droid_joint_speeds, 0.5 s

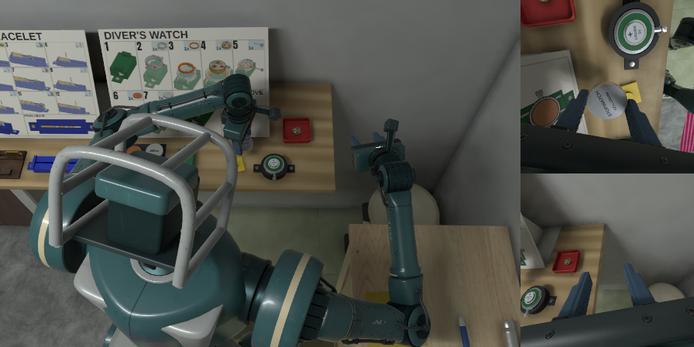R joints 21 41 -11 114 -125 66 -4, 541 -228 991, 70 44 -57, 53 -85 0, 45. L joints 63 19 -64 90 64 -105 153, 476 69 916, -1 0 -100, -100 -3 1, 53. Torso joints 407. Base. Camera -189 -284 2088, 44 20 -87, 37 -93 -3

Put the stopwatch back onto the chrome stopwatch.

[0.00, 0.00, 0.00, 0.00, 0.00, 0.00, 0.00, 0.59, -0.03, -0.10, -0.03, 0.07, -0.04, -0.02, 0.13, 0.62, 0.000, 0.000, 0.000, 0.000]
